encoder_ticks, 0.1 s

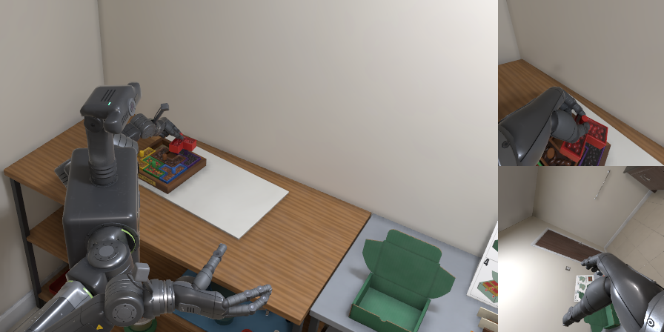R joints 97 130 -51 131 106 -36 115, 267 -432 636, 78 60 16, 62 -76 -20, 96, tips 15 -12 123, 21 106 124, 4 106 125, -13 107 122, -28 104 102. L joints -37 32 60 101 33 -47 83, 212 733 137, 75 8 -66, 16 -99 6, 4, tips 15 -33 124, 16 -59 126, 6 -45 62, -10 -43 56, -22 -42 51. Torso joints 379. Base. Camera 106 -1195 1474, 16 78 -61, 99 -14 7
3152,3525,1466,3535,3255,1643,3360,96,15,-12,123,21,106,124,4,106,125,-13,107,122,-28,104,102,1627,2408,2729,3192,2424,1518,2988,4,15,-33,124,16,-59,126,6,-45,62,-10,-43,56,-22,-42,51,379,0,0,2048

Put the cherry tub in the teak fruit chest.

3151,3525,1465,3536,3253,1644,3362,96,15,-12,123,21,106,124,4,106,125,-13,107,122,-28,104,102,1540,2474,2780,3028,2750,1622,2701,0,19,-44,121,18,-49,122,6,-45,62,-10,-43,55,-21,-41,52,379,0,0,2048
